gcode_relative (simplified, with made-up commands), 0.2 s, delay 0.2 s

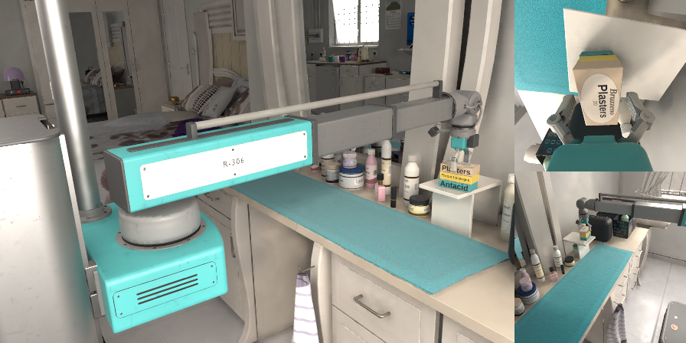R 983 65 211, 0 1 -100, 98 19 0, 70. Camera -170 -754 625, 47 83 -29, 86 -51 -6

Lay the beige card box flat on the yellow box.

G91 G1 X0.1 Y-0.8 Z18.4
